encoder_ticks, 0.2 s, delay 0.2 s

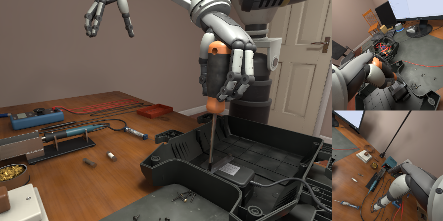R joints 108 35 -106 110 -125 70 -95, 595 -68 279, 0 0 -100, 100 0 0, 81, tips 13 -10 103, 18 89 104, 3 90 105, -11 90 102, -24 88 86. L joints 72 40 -73 96 42 -113 139, 590 243 188, 14 -6 -99, -1 -100 6, 20, tips 12 -23 104, 20 -54 105, 6 -56 104, -9 -36 47, -18 -35 43. Torso joints 261. Camera 836 427 254, -61 -73 -30, -77 64 1
3273,2441,838,3294,630,2842,966,81,13,-10,103,18,89,104,3,90,105,-11,90,102,-24,88,86,2865,2500,1220,3140,2530,764,3633,20,12,-23,104,20,-54,105,6,-56,104,-9,-36,47,-18,-35,43,261

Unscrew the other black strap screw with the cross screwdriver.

3269,2441,836,3292,628,2840,966,81,13,-10,103,18,89,104,3,90,105,-11,90,102,-24,88,86,2879,2598,1167,3249,2490,955,3379,5,15,-44,97,18,-47,103,5,-49,101,-9,-36,46,-18,-35,43,263
